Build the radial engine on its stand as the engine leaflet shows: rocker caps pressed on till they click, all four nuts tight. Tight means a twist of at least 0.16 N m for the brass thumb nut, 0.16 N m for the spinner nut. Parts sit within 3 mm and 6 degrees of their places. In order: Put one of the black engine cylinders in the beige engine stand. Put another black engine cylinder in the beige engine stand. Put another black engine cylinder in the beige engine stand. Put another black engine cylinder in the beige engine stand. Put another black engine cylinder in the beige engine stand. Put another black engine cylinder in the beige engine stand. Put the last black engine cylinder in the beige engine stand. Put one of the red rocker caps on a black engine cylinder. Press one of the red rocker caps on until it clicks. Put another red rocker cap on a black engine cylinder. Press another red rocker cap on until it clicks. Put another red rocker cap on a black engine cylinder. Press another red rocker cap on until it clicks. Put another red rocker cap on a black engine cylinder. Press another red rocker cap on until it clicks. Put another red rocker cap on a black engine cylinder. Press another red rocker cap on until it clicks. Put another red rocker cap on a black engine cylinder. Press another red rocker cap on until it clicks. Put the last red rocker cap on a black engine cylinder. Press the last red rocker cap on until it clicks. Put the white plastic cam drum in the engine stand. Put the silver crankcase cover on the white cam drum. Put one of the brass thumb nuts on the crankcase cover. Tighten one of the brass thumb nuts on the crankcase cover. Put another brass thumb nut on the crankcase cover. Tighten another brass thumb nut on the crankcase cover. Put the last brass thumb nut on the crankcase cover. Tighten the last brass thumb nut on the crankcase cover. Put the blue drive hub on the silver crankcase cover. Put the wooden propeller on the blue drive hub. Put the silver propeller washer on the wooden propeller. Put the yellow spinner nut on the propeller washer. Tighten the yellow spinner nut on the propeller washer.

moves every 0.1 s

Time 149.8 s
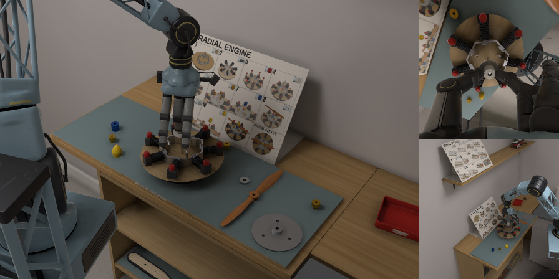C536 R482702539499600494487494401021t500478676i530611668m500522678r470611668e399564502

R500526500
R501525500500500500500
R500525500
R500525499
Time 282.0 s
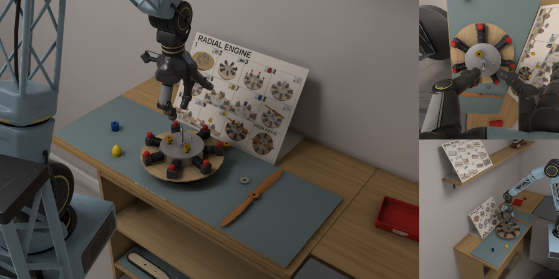C536 R481690544504600506558493581032t500471676i530624657m500527678r470621660e432546464

R532507515500545500500r500503497
R532512514500546499500r500505496
R533515515500547499500
R533517516500547499500r500503497
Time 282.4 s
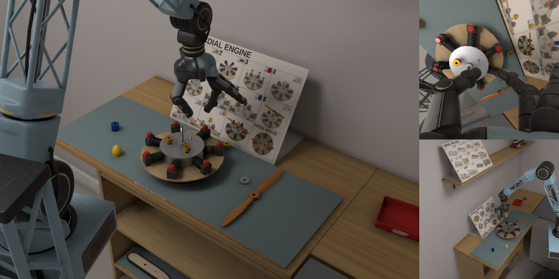C536 R495695550506600501596494526032t500471676i530624657m500527678r470625657e436551477

R533516515500548499500
R534519515500548499500
R533524515500547499500
R530534514501542499500
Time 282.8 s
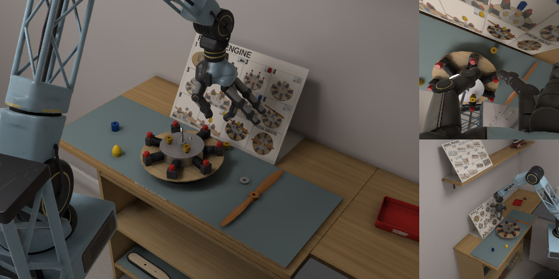C536 R509704556505600496590494458032t500471676i530624657m500527678r470625657e440561494

R525542512501536499500
R517541507500524499500
R508534503500511499500
R502519500
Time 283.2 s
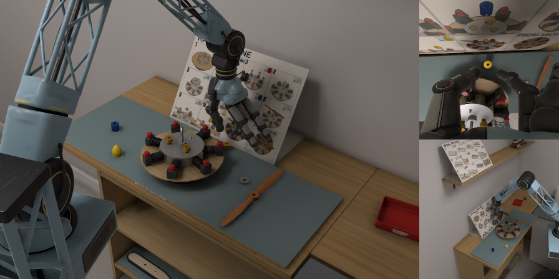C536 R515720559504600494574493433032t500471676i530624657m500527678r470625657e445573509

R500507499
hold
hold
R500511500
